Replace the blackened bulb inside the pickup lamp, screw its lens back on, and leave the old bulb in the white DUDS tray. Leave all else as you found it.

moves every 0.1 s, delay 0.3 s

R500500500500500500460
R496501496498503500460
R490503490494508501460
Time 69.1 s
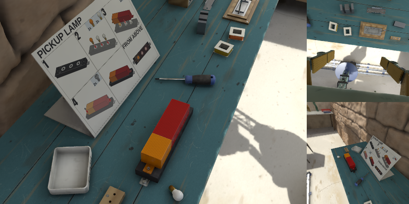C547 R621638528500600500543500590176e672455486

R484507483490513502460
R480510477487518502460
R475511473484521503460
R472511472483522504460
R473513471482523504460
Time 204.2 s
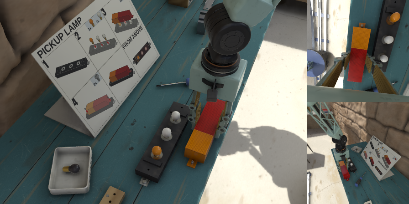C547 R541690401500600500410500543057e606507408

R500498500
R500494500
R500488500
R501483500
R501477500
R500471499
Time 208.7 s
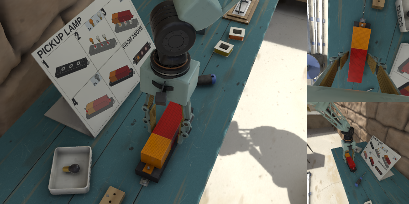C547 R511683393500600500410500543078e599520405

R504478506494511498500
R506486509492516496500
R507491512489520493500
R508490513486523492500
R509490514484525491500
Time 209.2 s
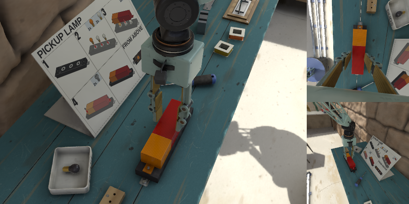C547 R513671395500600495415503553056e603512408

R510491514484525491500
R510493514484525490500
R510493514483525490500
R509495515483524489500
R510497515482523489500
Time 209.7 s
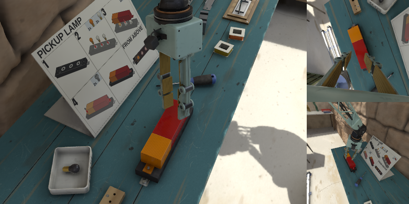C547 R517666402506595470447528580056e603510424

R509499515482523489500
R510500515482523488500
R510501516482523487500
R510502516483523488500
R509502516482523488500
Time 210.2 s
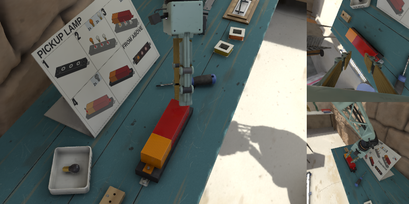C547 R522664409502582442492558581056e604512444

R510502515482522487500
R510503516482522487500
R510503515482522487500
R509502516482522488500
R509503516482521488500
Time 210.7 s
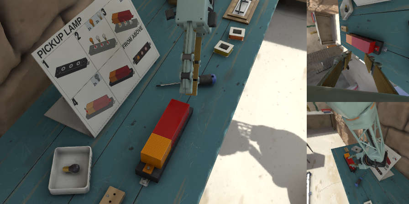C547 R528664417489562422537575554056e605517462

R510502515483521488500
R510502516483521487500
R510503515483521487500
R510504516483521488500
R510504515483522488500
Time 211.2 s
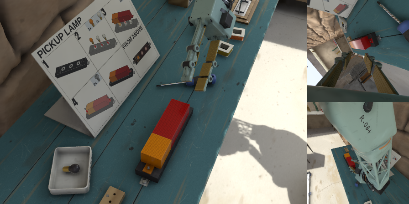C547 R533665425467541415568573508056e607523478

R509504516484522488500
R510505516484522488500
R510506517485522488500
R510508517485522488500
R510509517486523488500
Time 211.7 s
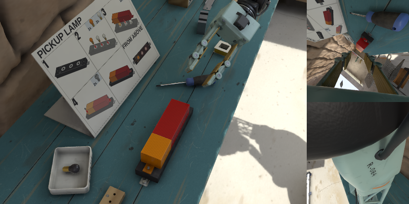C547 R538667434440527424575551458056e609528488

R510511518487524489500
R511511518488525490500
R511513518489525490500
R511515518491525491500
R511515517494524493500
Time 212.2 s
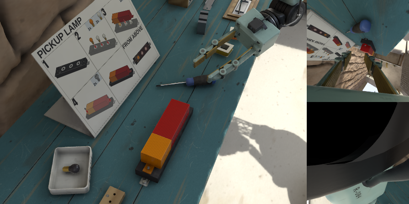C547 R544672444418525449556519420056e608532490

R509515515496521494500
R507512511498517496500
R505509508499513497500
R502505503500508499500
hold
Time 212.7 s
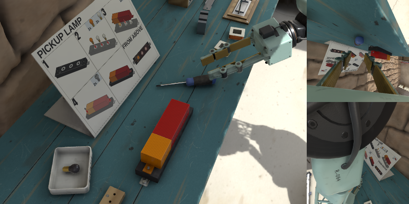C547 R550679453408533480521501402056e603537481

hold
R499500499
hold
hold
R499500499
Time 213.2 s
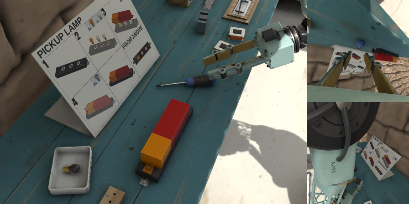C547 R551681455407534489512500401056e600539475

hold
hold
hold
R493508498
R487515496
R488520496
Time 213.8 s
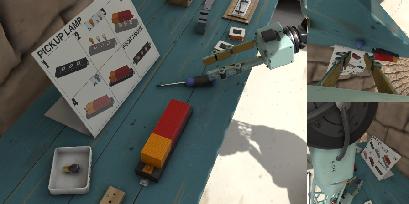C547 R551681455407534489512500401056e599539474

R494519498500501500500
R499517500
R500514500
R501507500
hold
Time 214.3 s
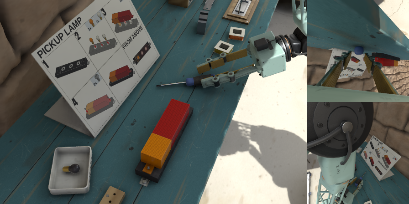C547 R546690453406534489512500401056e597546472

hold
R500500500500500499460
R500501500500500499460
R500500500500500500460
R500500500500500500460
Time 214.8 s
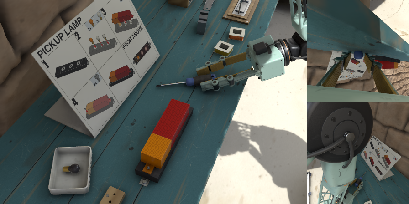C547 R547692453406534489511500401056e596550472

R500500500500500500490
R500500500500500500490
R500500500500500500490
hold
hold
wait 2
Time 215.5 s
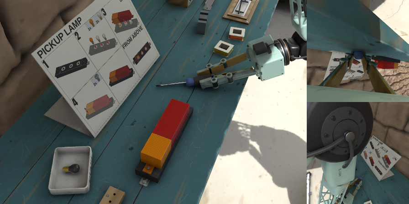C547 R547692453407534489511500401032e596550472

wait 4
R500489500
R500478500502498501500
R499474498506492503500
R496477496510485506500
R495480495513480509500
R496479494515477511500
R496479494516476513500
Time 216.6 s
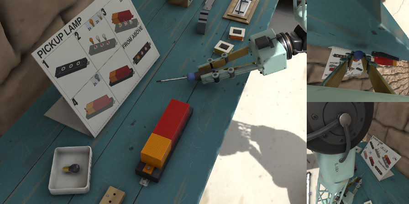C547 R546685453407533487515505401032e598542473

R496480495516477514500
R496481495517478515500
R496482494517479515500
R496483494517479516500
R496484495517480516500
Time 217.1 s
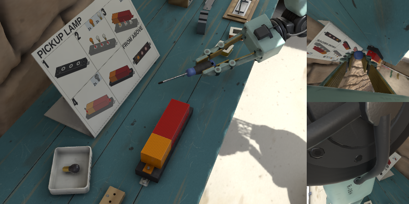C547 R544674450411523461545538419032e605537488

R496485495517481517500
R496485494517481518500
R495487494517482518500
R495487494517483518500
R496487494517483518500
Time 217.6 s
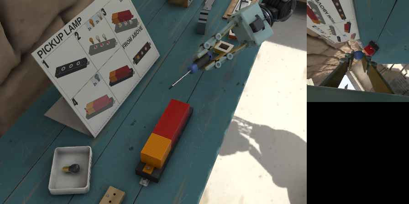C547 R541665446424516437552573456032e611534497

R496487494516483518500
R495488494516483518500
R495489493516483518500
R495489493516483518500
R495489493515483518500
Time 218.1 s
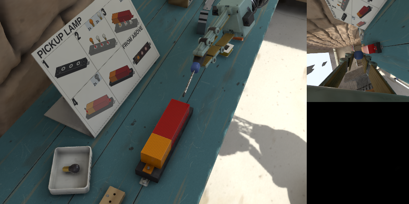C547 R539658443443517419531595498032e613530497

R494489493515482518500
R495489494515482518500
R495489494515482519500
R495489493515482519500
R495490493515482518500
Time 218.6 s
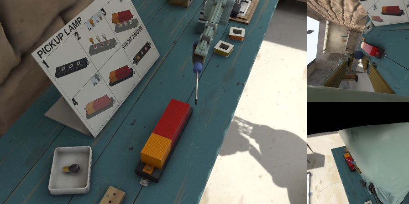C547 R536653439465527410493595531032e612524492

R495490494515482517500
R495489493514481517500
R495489493514480517500
R495490493513479517500
R495489494513479517500
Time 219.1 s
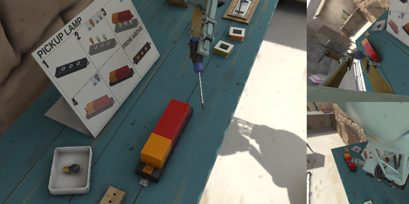C547 R534647436484544411450574545032e612516483

R495489494513479516500
R495489493513478515500
R495490493513478515500
R495490493513477515500
R495490493512477514500
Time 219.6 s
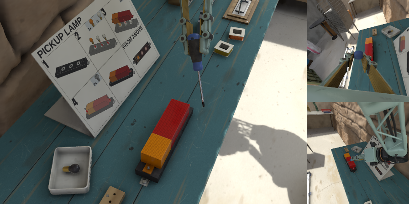C547 R531642433501562422415542532032e612508471

R494490493512476513500
R494493492512475513500
R493495491512475512500
R493497490512475511500
R492498490512475510500
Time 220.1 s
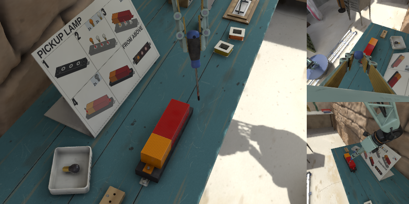C547 R528636430512580441401513497032e612501457

R493501490511477509500
R493503492509479507500
R495508493507482505500
R496513494506486503500
R498518496504492502500
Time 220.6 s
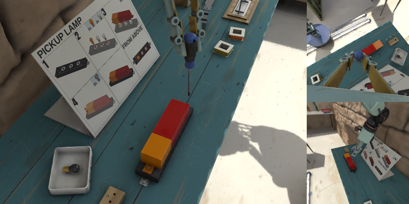C547 R524635425516592466411498454032e612497441

R499517498
R500510500
R500503500
hold
hold
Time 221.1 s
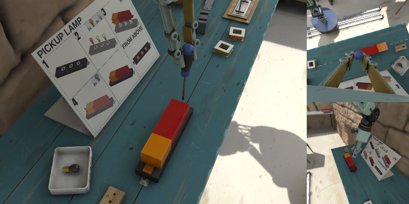C547 R522642422518596478424499435032e609501434

R500505500
R500510500
R500512500
R501509500
R501506500
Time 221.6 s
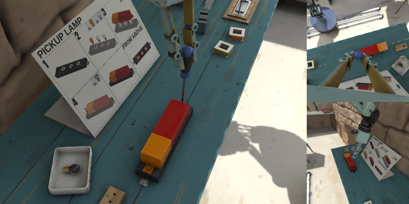C547 R522643423517596478423499436032e609501434

R500505499501500501500
R501502498506500505500
R502502496512500510500
R504502495516500513500
R503502495517503513500
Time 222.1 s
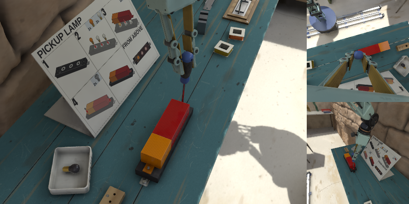C547 R523647422517596478423499436032e607503434

R501502497512517508500
R500503498505532503500
R498503500501539501500
R499503501500541501500
R500503501501541501500
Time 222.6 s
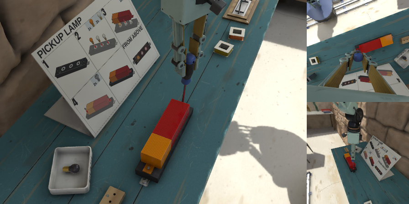C547 R524647420501600499417500444032e616489422

R499503501501541501500
R499503500501541500500
R500503501501541500500
R500503501501541501500
R500503501501541501500
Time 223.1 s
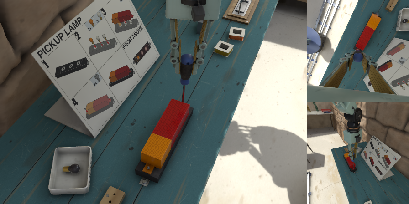C547 R524647420500600499401500516032e616489422

R500503501501542500500
R500502501501541499500
R501502501501541500500
R501502500501541500500
R500502500501542499500
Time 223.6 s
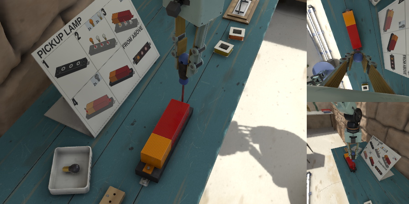C547 R524647420500600499440500580032e616489422

R500502500500541499500
R501502501500541499500
R501502500500541500500
R500502500500541499500
R500502500500541499500
